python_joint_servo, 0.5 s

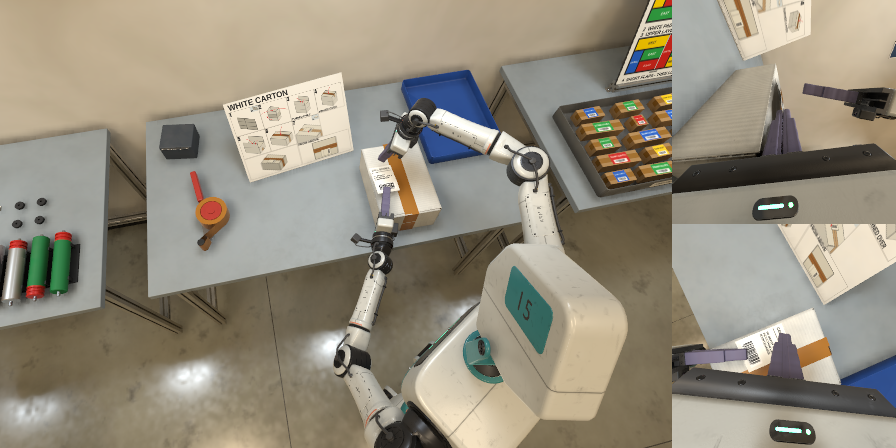R joints 110 40 -117 59 -65 69 -16, 651 -325 200, 27 15 -95, 50 -87 0, 0. L joints 39 -8 -63 69 -28 -14 -32, 570 -273 142, 65 -76 -5, 3 -4 100, 0. Torso joints 399. Base. Camera 209 289 1264, 31 -29 -91, -66 -75 1
right.servo_j([1.919, 0.692, -2.045, 1.035, -1.135, 1.198, -0.274])
right.gripper.move(0.000)
left.servo_j([0.677, -0.140, -1.098, 1.196, -0.481, -0.238, -0.557])
left.gripper.move(0.000)
torso.move(0.399)
base.move(0.000, 0.000, 0.000)

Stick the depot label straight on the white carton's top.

right.servo_j([1.820, 0.705, -2.051, 1.061, -1.166, 1.089, -0.269])
left.servo_j([0.677, -0.140, -1.099, 1.197, -0.481, -0.240, -0.557])
